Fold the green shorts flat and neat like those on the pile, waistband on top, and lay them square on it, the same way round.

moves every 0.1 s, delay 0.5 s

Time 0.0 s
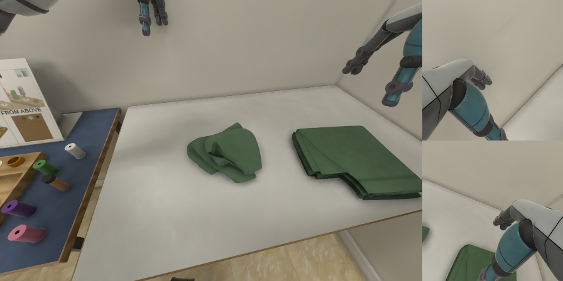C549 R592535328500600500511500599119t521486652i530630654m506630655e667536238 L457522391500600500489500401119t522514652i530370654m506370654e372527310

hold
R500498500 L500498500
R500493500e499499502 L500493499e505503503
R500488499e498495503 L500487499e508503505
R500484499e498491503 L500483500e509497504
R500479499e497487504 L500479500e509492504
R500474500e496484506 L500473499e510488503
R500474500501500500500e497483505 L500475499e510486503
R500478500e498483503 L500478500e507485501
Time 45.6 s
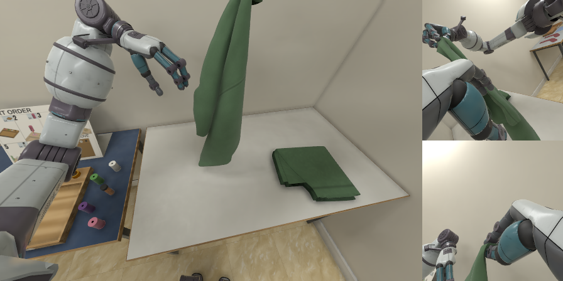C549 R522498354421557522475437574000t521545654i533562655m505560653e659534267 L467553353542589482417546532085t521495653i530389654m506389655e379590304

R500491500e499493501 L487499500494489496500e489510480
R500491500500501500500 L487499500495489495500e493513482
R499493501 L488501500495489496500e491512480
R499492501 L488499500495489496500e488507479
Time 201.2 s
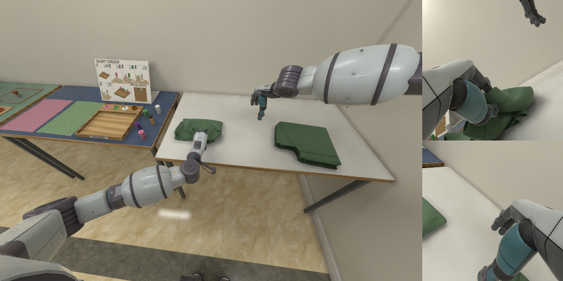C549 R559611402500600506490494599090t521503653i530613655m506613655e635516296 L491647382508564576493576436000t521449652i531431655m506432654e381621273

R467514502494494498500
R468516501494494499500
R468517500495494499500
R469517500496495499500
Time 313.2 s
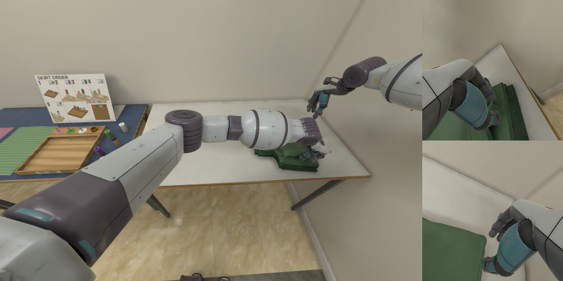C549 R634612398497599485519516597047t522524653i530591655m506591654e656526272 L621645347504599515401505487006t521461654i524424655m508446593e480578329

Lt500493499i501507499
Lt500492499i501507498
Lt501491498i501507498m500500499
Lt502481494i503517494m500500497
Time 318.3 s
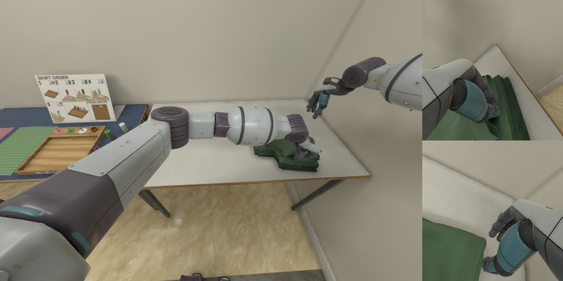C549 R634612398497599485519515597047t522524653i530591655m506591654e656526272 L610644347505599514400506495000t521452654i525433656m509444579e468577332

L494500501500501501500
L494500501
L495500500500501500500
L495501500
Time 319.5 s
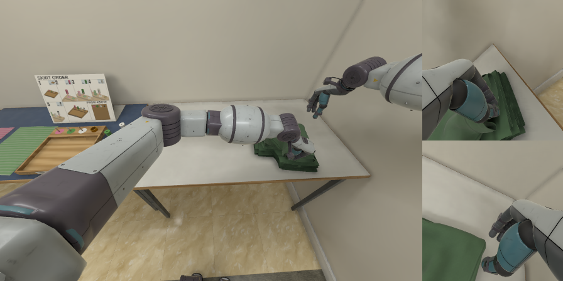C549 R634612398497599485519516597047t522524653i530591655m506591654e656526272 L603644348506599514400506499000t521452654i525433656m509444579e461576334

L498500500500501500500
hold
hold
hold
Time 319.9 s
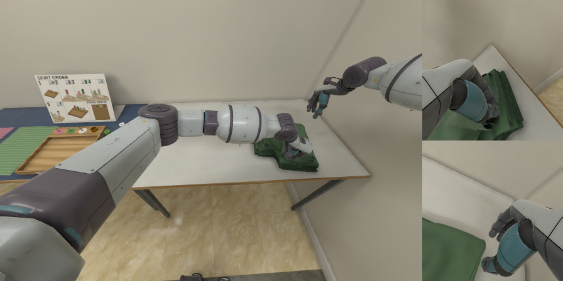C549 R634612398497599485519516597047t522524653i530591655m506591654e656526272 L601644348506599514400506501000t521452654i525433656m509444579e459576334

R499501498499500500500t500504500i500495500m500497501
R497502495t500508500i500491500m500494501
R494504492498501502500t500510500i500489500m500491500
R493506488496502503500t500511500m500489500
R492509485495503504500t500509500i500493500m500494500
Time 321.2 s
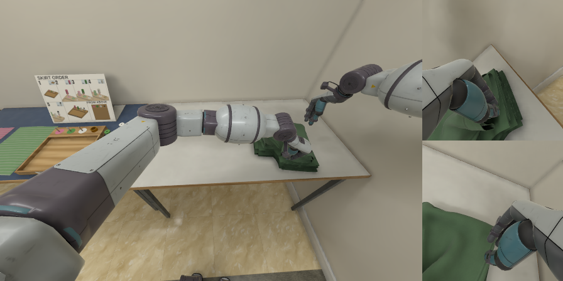C549 R627619386487596474523529593017t522539653i530575654m506577654e657527269 L600644348506599514400506501000t521452654i525433656m509444579e459576334

R492516485495503504500m500501501
R493517485497502503500
R494518486
R495517488
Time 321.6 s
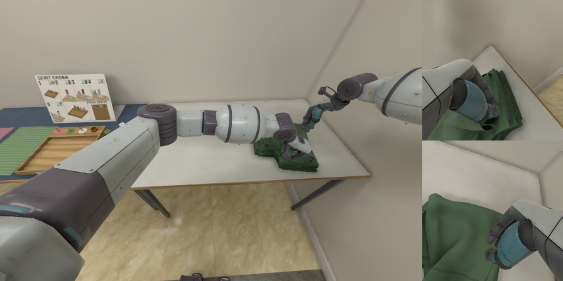C549 R623625379479592467525538589007t522545652i530571653m506574654e658530268 L600644348506599514400506501000t521452654i525433656m509444579e458576334

R495515490
R497511493
R498507496
hold
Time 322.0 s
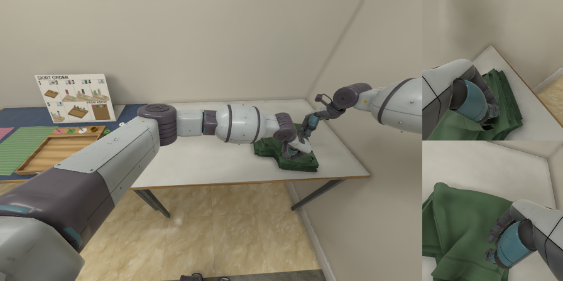C549 R620633372474589463526543586014t522541654i530575655m506575655e659533266 L600644348506599514400506501000t521452654i525433656m509444579e459576334

hold
R500500500
hold
hold
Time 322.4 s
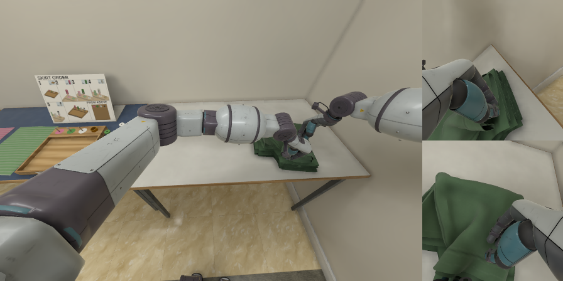C549 R618638369474589463526543586014t522541654i530575655m506575655e660534265 L600644348506599514400506501000t521452654i525433656m509444579e459576334

hold
R500501500
R500502500
R500503500
R500504500
R500504500e499498502
R500504500
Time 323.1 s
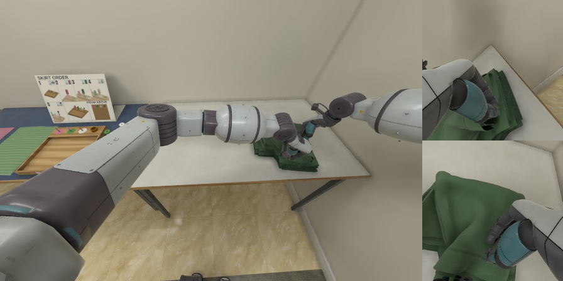C549 R618638369474589463526543586014t522541654i530575655m506575655e660535265 L600644348506599514400506501000t521452654i525433656m509444579e459576334

R499503500
R499504500
R500504500
hold
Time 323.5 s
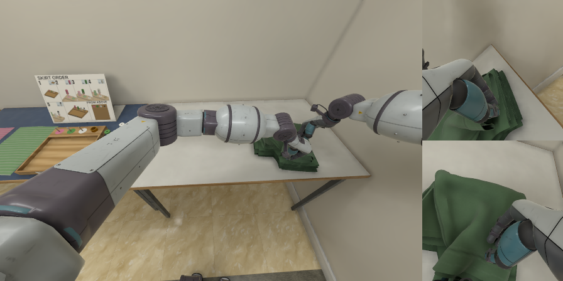C549 R618640369474589463526544586014t522541654i530575655m506575655e660535265 L600644348506599514400506501000t521452654i525433656m509444579e459576334

R500501500
hold
hold
hold
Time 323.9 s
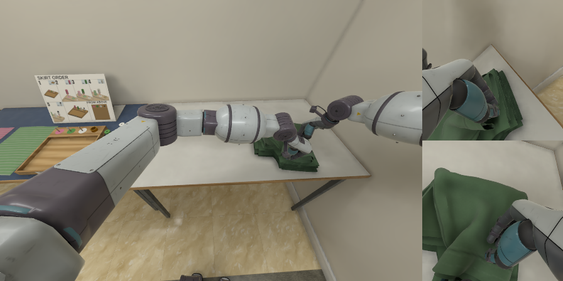C549 R618641369474589463526543586014t522541654i530575655m506575655e659535266 L600644348506599514400506501000t521452654i525433656m509444579e459576334

R501501499
R502501499
R503501500
R504501500m500501500
R504501500
R504500500
R504500500m499502500
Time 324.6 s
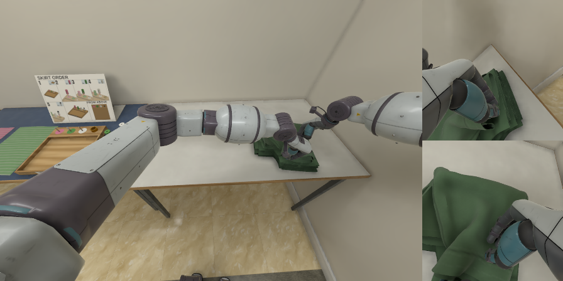C549 R619642369474589463526543586014t522541654i530575655m506575655e660535266 L600644348506599514400506501000t521452654i525433656m509444579e459576334

R504500500i500501500
R504501500
R504501500
R504500500
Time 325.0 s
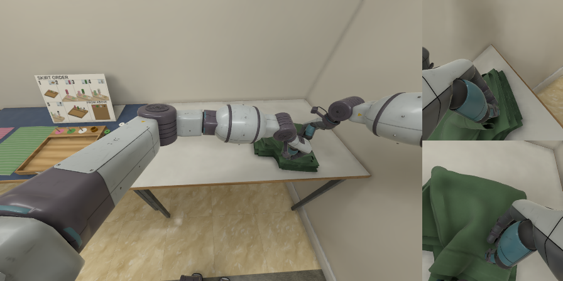C549 R620642369474589463526543586014t522540654i530575655m506575654e660535265 L600644348506599514400506501000t521452654i525433656m509444579e459576334

R504500500m500501501
R504500499
R504501499m501501501
R504500500
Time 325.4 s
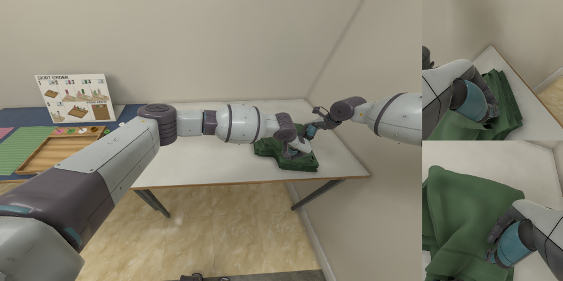C549 R622642369474589463526543586015t522540654i530575654m505575654e660535265 L600644348506599514400506501000t521452654i525433656m509444579e459576334

R504500500
R504500500
R504501500
R503501500
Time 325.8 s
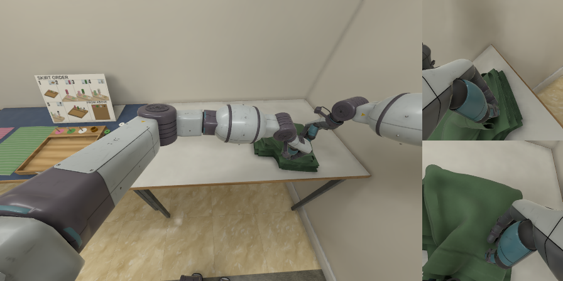C549 R624642368474589463526543586015t522540654i530575654m506576655e660536264 L600644348506599514400506501000t521452654i525433656m509444579e459576334

R502500500m499501500
R502500500
hold
hold
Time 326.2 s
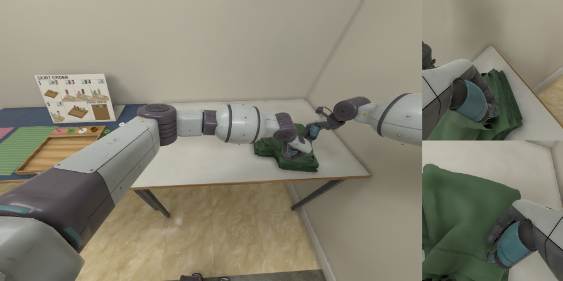C549 R625642368474589463526543586015t522540654i530575654m506576655e661536264 L600644348506599514400506501000t521452654i525433656m509444579e459576334

hold
Ri500499500
L500499500500500499500
R501500500m500500501 L499499500500500497500
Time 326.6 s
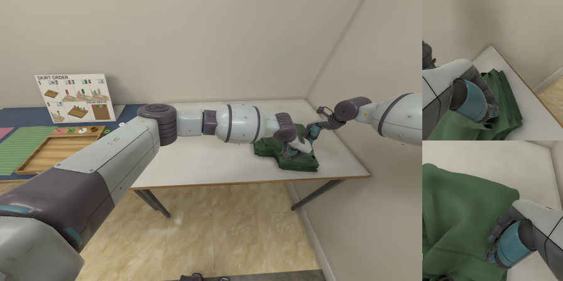C549 R626642368474589463526543586015t522540654i530575654m505576654e661536263 L600644348506599514400506501000t521452654i525433656m509444579e459576334

L498498500500500496500
R502501500i500501500 L498498500500500496500
R502501500 L498497500500500495500
R502501500m500501499 L498498500500500494500
R502500500 L498498500500500494500
R502500500 L499498500500500495500
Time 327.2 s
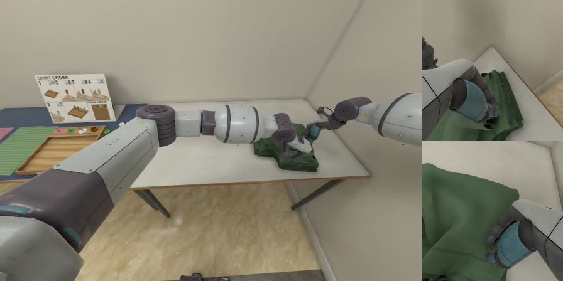C549 R626642368474589463526543586014t522540654i530574654m506575655e661536263 L600643348509599514400509501000t521452654i525433656m509444579e456577334

R502500500 L499497500500500495500
R502500500 L498497500499500494500
R502500499m501501501 L497498500499500494500
R502500500 L498498500500500494500e490504498
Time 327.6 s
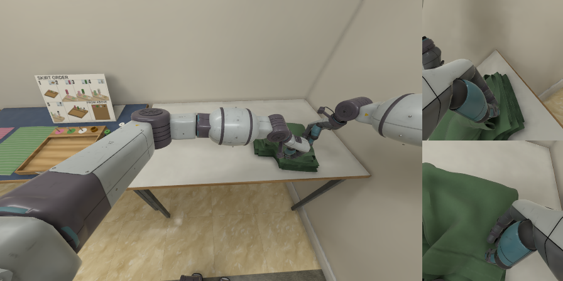C549 R627642368474589463526543586014t522540654i530575654m506575654e661536263 L600642348517597514402517501000t521452654i525433656m509444579e452580333

R502501500 L499498499500500495500
R502501500 L498498500500500495500
Rm499500500 L498499500500500496500
R501500500 L499499500500500497500
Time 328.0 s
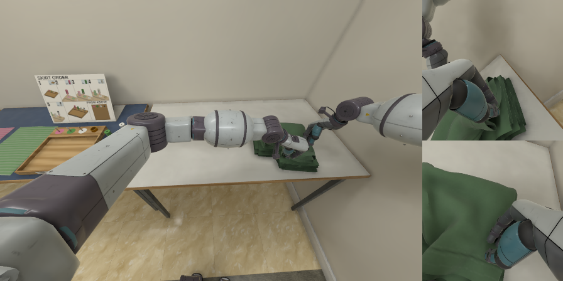C549 R628642368474589463526543586015t522540654i530575654m506576654e661536263 L599641348525596513403525501000t521452654i525433656m509444579e447584332

L500499499500500498500
hold
hold
hold
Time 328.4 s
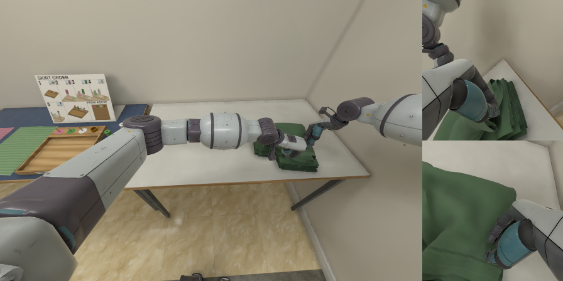C549 R629642368474589463526543586015t522540654i530575654m506576654e661536263 L599640348532594514405532501000t521452654i525433656m509444579e444586331

hold
Ri500500501
L500499501
Rm500500501
hold
Ri500501500
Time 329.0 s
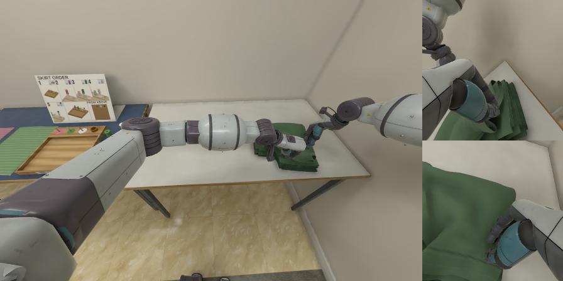C549 R629642368474589463526543586015t522540654i530575655m506576654e661536263 L599640347534593514406534501000t521452654i525433656m509444579e443586330

hold
Lt504472488i505528488
Ri500501499m500500499 Lt503484494i503516494m500501503
L499500500t501508499i499491500m500502509
Lt500525500i496475499m500501508
Lt500526500i496475500m500501510
Lt500519500i497480499
Lt500506499i499493499
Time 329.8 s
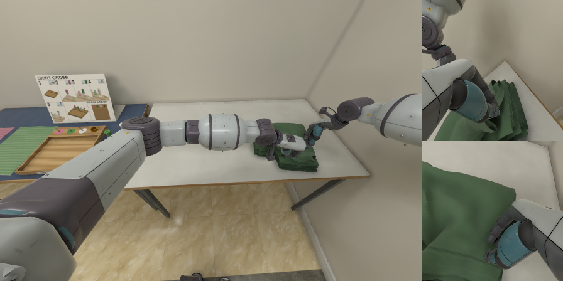C549 R629642368474589463526543586014t522540654i530575655m506575655e661536263 L599640348534593514406534501000t521452654i525433656m509444580e443586331

Ri500500501 L500500500
hold
hold
hold
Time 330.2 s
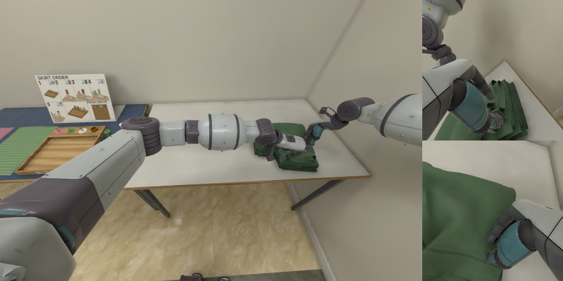C549 R629642368474589463526543586015t522540654i530575654m506575654e661536263 L599640348534593514406534501029t521477654i522408655m509446592e443586331

L499500500
hold
L498500500
Rm500500501 L498500499
L498500499
L498500500
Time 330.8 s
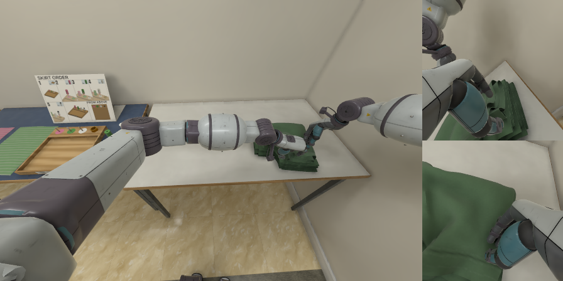C549 R629642368474589463526543586014t522540654i530575655m506575654e661536263 L599640348534593514406534501031t521477653i521406654m509446593e443586331

L498500500
L498501500
L498501500
Ri500500499m501501499 L498500499
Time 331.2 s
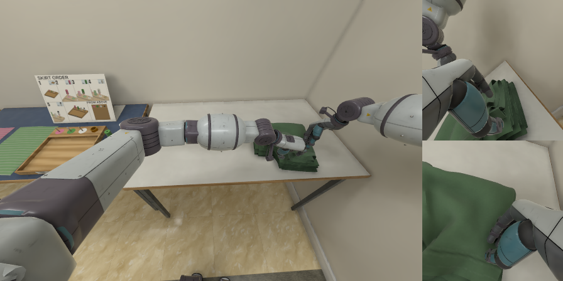C549 R629642368474589463526543586014t522540654i530575655m506575655e661536263 L598640347534593514406534501031t521477653i521406654m509446593e442586330

L498500499
L498500500
hold
Ri500500501
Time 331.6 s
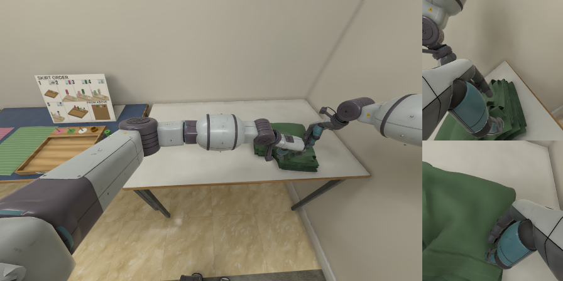C549 R629642368474589463526543586014t522540654i530575655m506575655e661536263 L597640348534593514406534501031t521477653i521406654m509446593e441586330

Rm499500501 L500500500
hold
hold
Ri500501500
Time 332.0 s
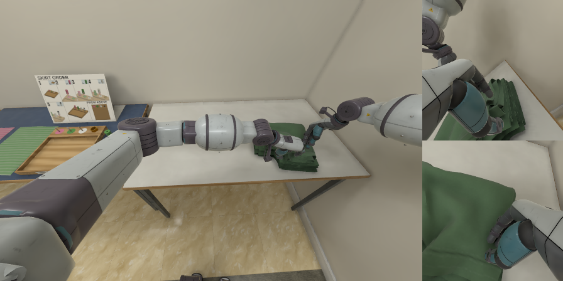C549 R629642368474589463526543586014t522540654i530575654m507576654e661536263 L596640347534593514406534501031t521477653i521406654m509446593e440586330

hold
L500500499
L499500497
L498500495
L498499493
L497498491
Rm500500499 L497498490
L496498490
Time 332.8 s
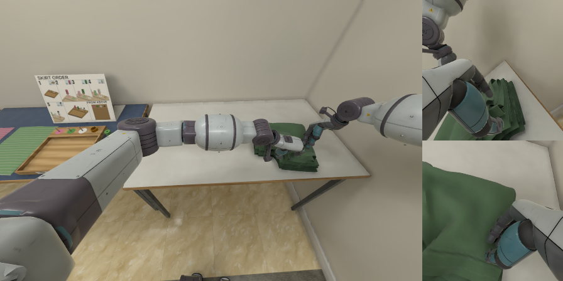C549 R629642368474589463526543586015t522540654i530575655m506575655e661536263 L596640347534593513406534501031t521477653i521406654m509446593e440587330

L496497490
L496496491500499501500
L497496491500498501500
Rm500500501 L496495491500497501500
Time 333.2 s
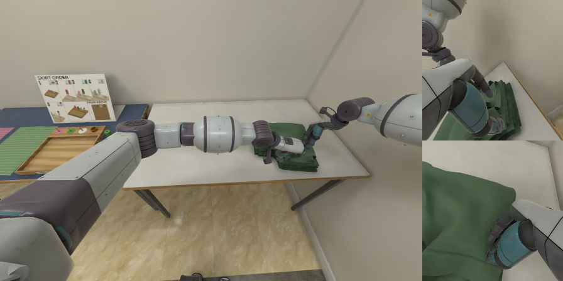C549 R629642368474589463526543586014t522540654i530575655m506575655e661536263 L595639343534593514406534501031t521477653i521406654m509446593e438589329

L495495491500497502500
L495494492500497502500
L495493494500497502500
L494493495500497502500
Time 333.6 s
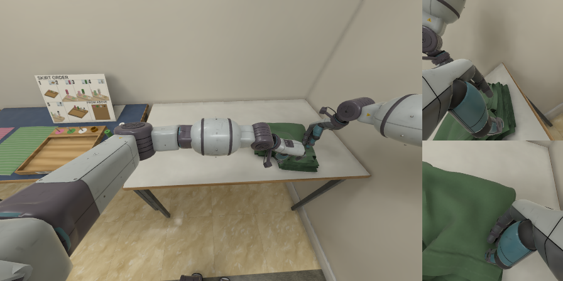C549 R629642368474589463526543586014t522540654i530575655m506575654e661536263 L593637339533593514406533499031t521477653i521406654m509446593e436591328

L494493494500497501500
L493494495500497501500
L493493495500497502500
L495493497500497502500
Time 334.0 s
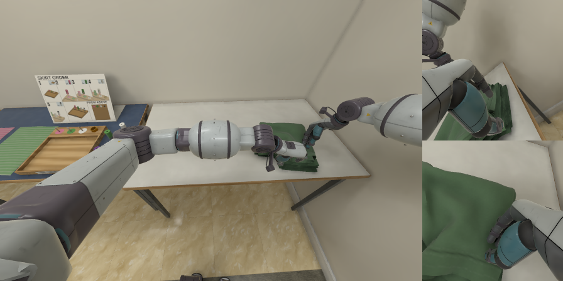C549 R629642368474589463526543586014t522540654i530575655m506575655e661536263 L590635336530594516405531495031t521477653i521406654m509446593e435593327

L496494497499498501500
L497496498
Rm500501500 L498497499500499501500
R500500500
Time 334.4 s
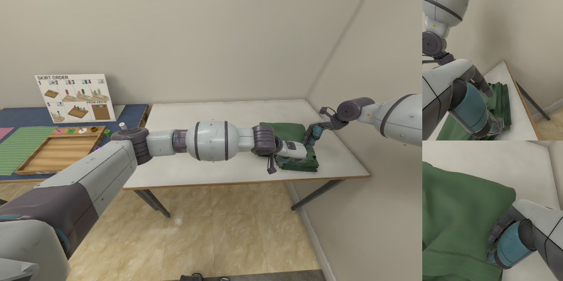C549 R629642368474589463526543586014t522540654i530575655m506575655e661536263 L587632333527595517405529490031t521477653i521406654m509446593e433594326

hold
hold
L501500500t500504500i500496500
L503500501500501501500t500508500i500493500
